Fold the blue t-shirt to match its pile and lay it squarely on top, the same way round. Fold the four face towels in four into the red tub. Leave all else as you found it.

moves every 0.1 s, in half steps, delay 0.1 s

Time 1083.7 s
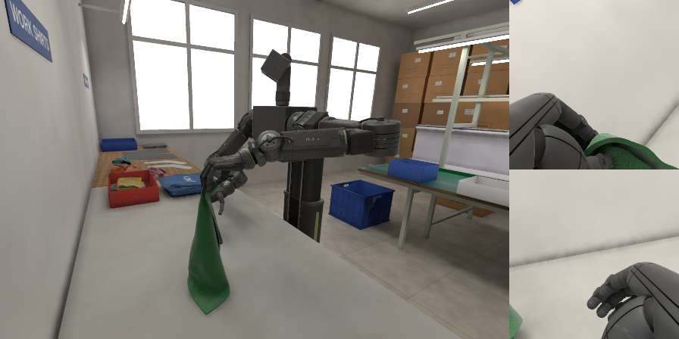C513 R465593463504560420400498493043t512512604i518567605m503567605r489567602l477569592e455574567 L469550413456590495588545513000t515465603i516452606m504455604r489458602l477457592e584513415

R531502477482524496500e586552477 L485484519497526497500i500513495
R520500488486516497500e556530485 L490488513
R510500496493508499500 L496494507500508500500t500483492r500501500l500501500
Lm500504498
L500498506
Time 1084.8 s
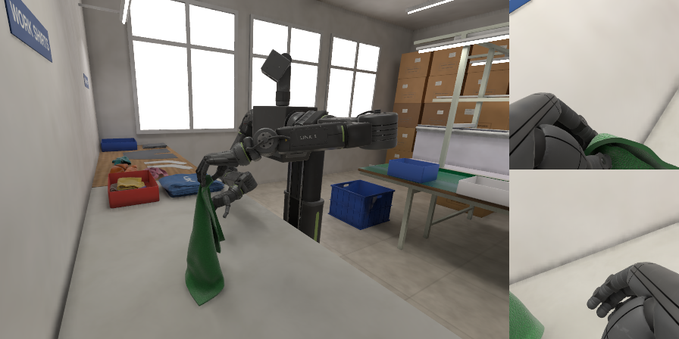C513 R468593459496553415400500504043t512512604i518567605m503567605r489567602l477569592e466580565 L467548415456590499590544502000t515465603i516451606m503456604r489459602l477458592e581509414

hold
hold
hold
hold
hold
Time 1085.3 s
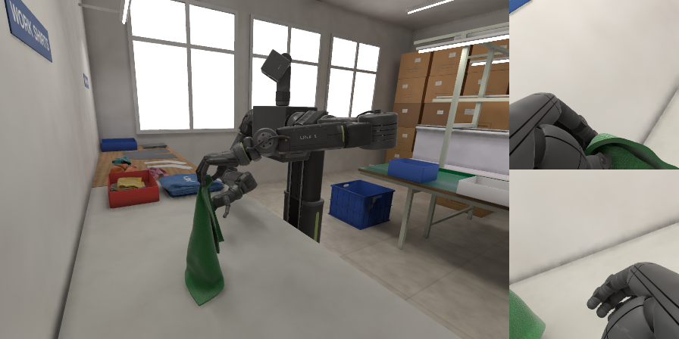C513 R468593459496553415400500504043t512512604i518567605m503567605r489567602l477569592e466580564 L467548415456590499590544502000t515465603i516451606m503456604r489459602l477458592e581509414

hold
hold
hold
hold
hold
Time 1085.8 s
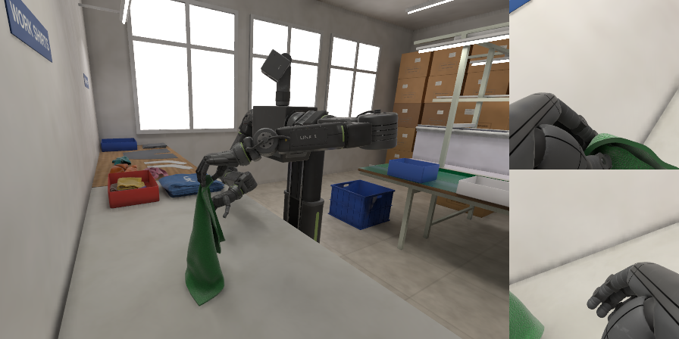C513 R468593459496553415400500504043t512512604i518567605m503567605r489567602l477569592e466580564 L467548415456590499590544502000t515465603i516451606m503456604r489459602l477458592e581509414

hold
hold
hold
hold
hold
R500500503
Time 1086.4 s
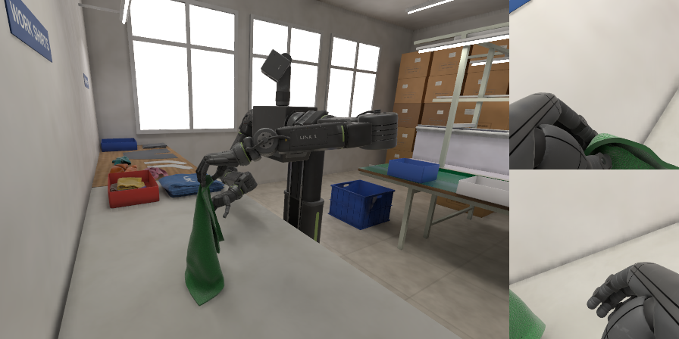C513 R468593459496553415400500504043t512512604i518567605m503567605r489567602l477569592e466580564 L467548415456590499590544502000t515465603i516451606m503456604r489459602l477458592e581509414

R497500503 L499498504
R496500504 L497498506 B499502500
R494498506 L493498507 B498503500
R493498507 L493498507 B498504500
R492498509 L492498509 B497504500
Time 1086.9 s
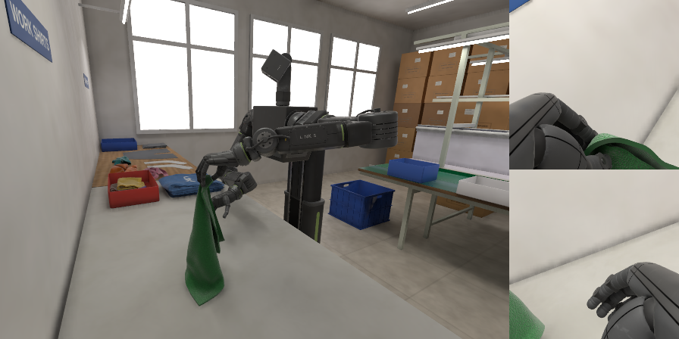C513 R468593459496553415400500504043t512512604i518567605m503567605r489567602l477569592e466580565 L468548415456590499590544502000t515465603i516451606m503456604r489459602l477458592e581508413

R486498512 L488498513 B497506500
R485498513 L485498513 B496507500
R482498513 L483498514 B496507500
R480500512 L482498513 B495508500
R479498516 L479496516499500501500 B495509500
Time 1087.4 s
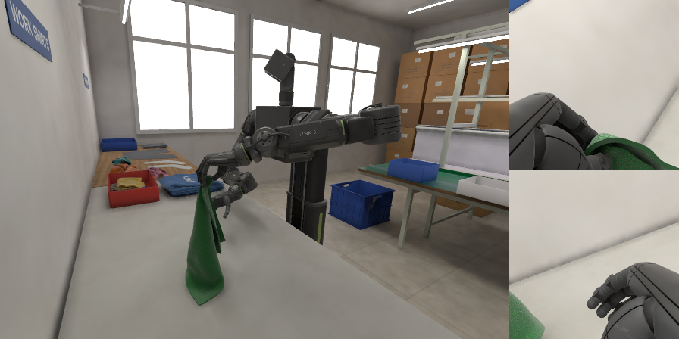C513 R469593459496553415400500504043t512512604i518567605m503567605r489567602l477569592e468580565 L468548415456590499590544502000t515465603i516451606m503456604r489459602l477458592e581505410

R478498517 L478498517 B494510500
R475498518 L475498518 B494510500
R474500519e479490519 L474498519 B494511500
R471500519 L471498522 B493511500
R469500520 L471498522 B493512500
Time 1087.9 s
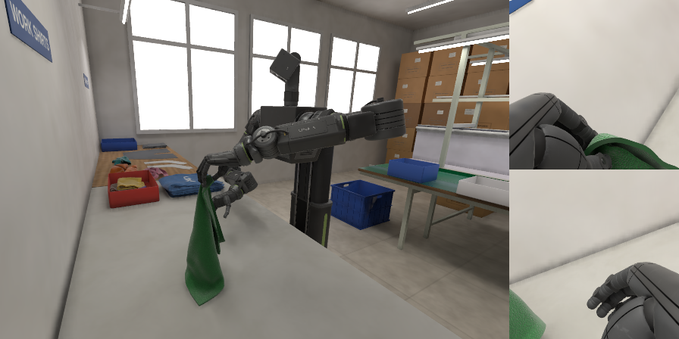C513 R469593459496553415400500504043t512512604i518567605m503567605r489567602l477569592e470578566 L468548415456590499590544502000t515465603i516451606m503456604r489459602l477458592e580502406

R468498522 L469496523 B492513500
R468498525 L468496525 B492514500
R467498523 L467498523 B492514500
R467498523 L465498525 B492514500
R462500525 L462498525 B492514500
